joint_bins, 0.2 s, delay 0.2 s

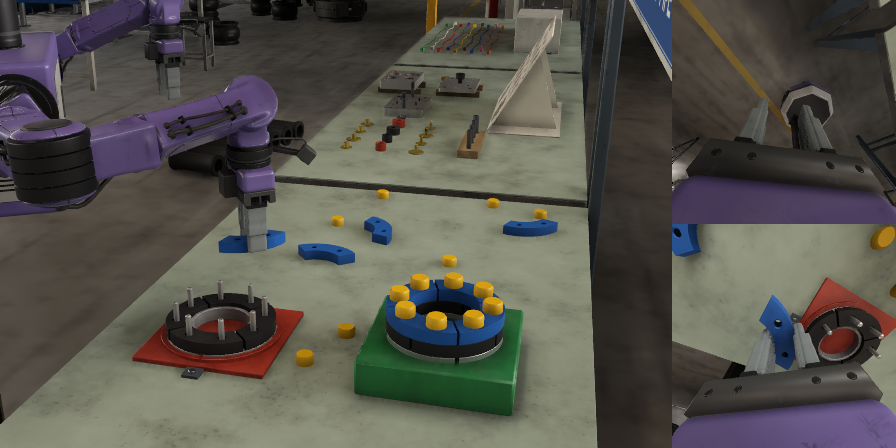R joints 120 81 63 126 60 108 3, 403 -319 102, 1 1 -100, 11 -99 0, 29. L joints 146 101 57 124 33 151 -20, 350 421 182, 0 0 -100, 26 -97 0, 44. Torso joints 721. Base. Camera 198 -1514 595, 25 90 -36, 96 -27 0

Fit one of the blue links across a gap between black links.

121 153 140 122 110 141 84 0 128 128 128 128 128 128 128 118 129 128 128 128
